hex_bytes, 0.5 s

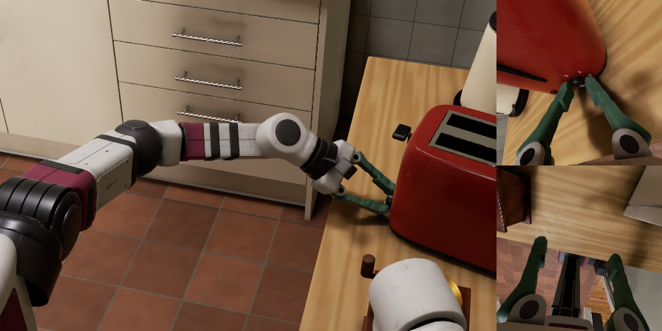R 145 727 418, 0 100 0, -25 0 -97, 100. L 236 898 960, 84 52 -14, -42 46 -78, 21. Camera 934, 1 65 76, 100 -1 0

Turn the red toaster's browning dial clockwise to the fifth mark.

8008028008008008010008067FC803AA6806B9AE02
